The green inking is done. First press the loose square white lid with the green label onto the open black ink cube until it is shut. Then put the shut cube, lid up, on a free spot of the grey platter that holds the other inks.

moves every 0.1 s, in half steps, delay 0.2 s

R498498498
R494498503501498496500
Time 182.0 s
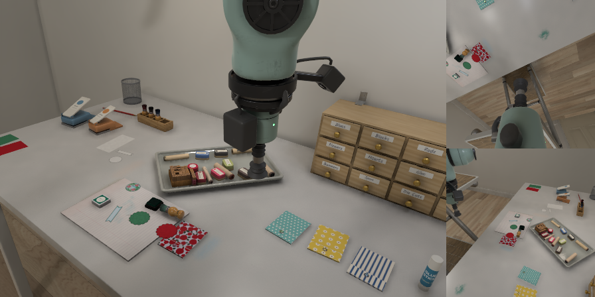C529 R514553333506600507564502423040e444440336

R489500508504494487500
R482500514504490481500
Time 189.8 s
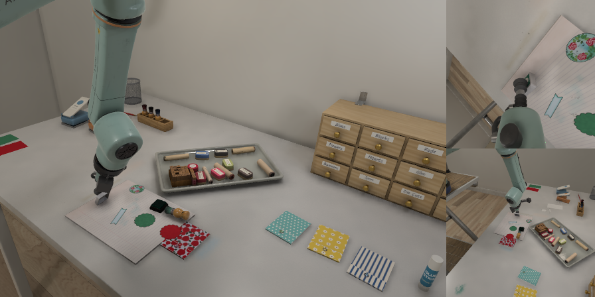C529 R431621412458588524589534529040e464489373

R509516492488500480500
R505514493487500474500
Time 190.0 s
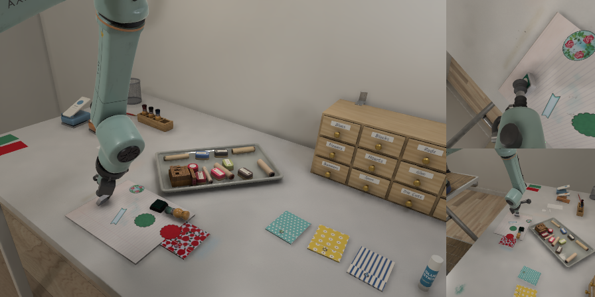C529 R432623411461589523590532529040e465490373

R503512493484500472500
R503512493482500471500
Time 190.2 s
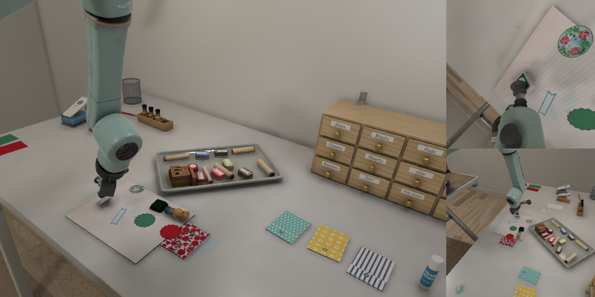C529 R434624410468593518592526527040e457489377

R503512495481500467500
R502512498483500467500
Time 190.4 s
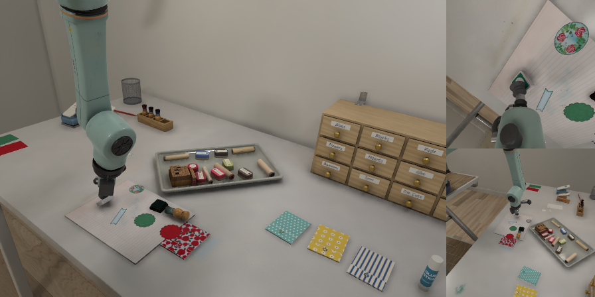C529 R434625410478597512595519526040e445487382

R500510498486500472500
R500508498491500483500
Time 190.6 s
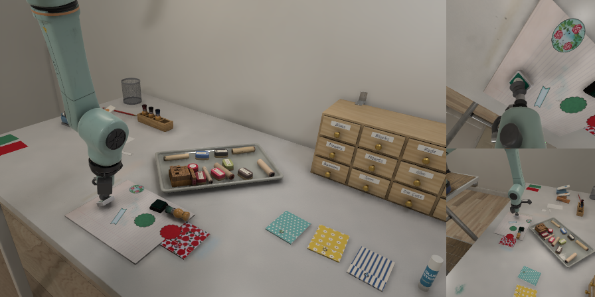C529 R435626409490599506596509525040e428487386

hold
R500508498499500496500
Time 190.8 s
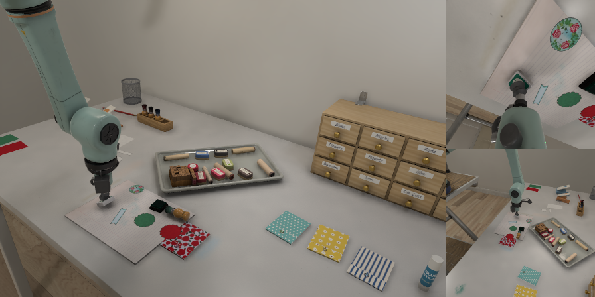C529 R435626409498600501597502525040e414488388

hold
R498508498
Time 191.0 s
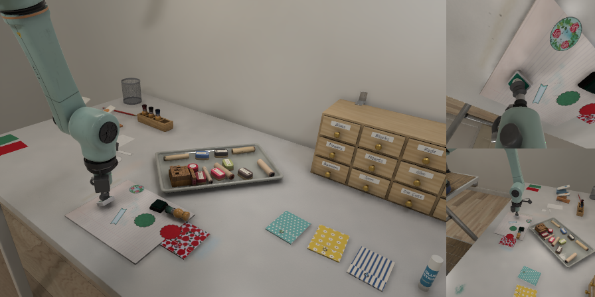C529 R435626409499600500597501525040e411489388

hold
R501510496497500496500
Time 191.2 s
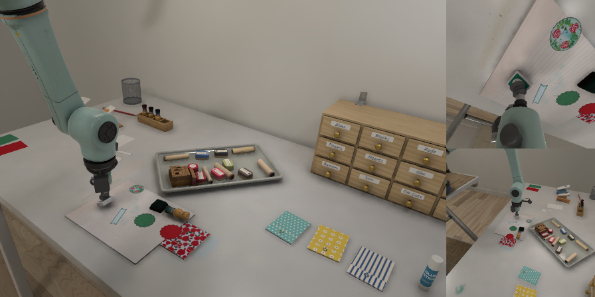C529 R435626409500600500597500525040e410489388

R507510493496500493500
R507512495496500491500
